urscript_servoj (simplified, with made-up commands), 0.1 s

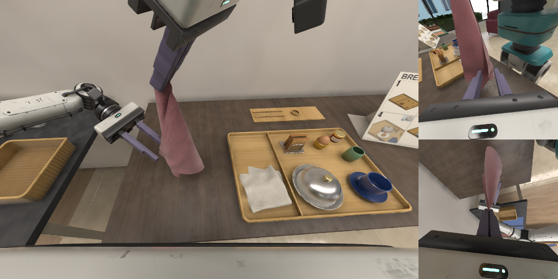R joints 117 24 -77 110 -75 70 -150, 376 85 1233, 26 55 -79, -90 43 0, 2. L joints 84 55 -100 86 -27 82 -103, 380 150 1005, -46 -77 -44, -86 51 0, 36. Torso joints 398. Base. Head 0 52. Camera 145 0 1360, 62 0 -78, 0 -100 0
right: servoj([2.0480, 0.4139, -1.3354, 1.9161, -1.3134, 1.2131, -2.6224])
right: rq_move(251)
left: servoj([1.4665, 0.9626, -1.7522, 1.5035, -0.4758, 1.4388, -1.8051])
left: rq_move(183)
set_torso([0.398])
set_base([0.000, 0.000, 0.0000])
set_head([0.0001, 0.9016])

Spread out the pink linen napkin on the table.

right: servoj([2.0477, 0.4139, -1.3352, 1.9160, -1.3132, 1.2130, -2.6235])
right: rq_move(255)
left: servoj([1.4530, 0.9623, -1.7530, 1.5367, -0.4837, 1.4012, -1.7998])
set_base([0.000, 0.000, 0.0001])
set_head([0.0027, 0.9007])
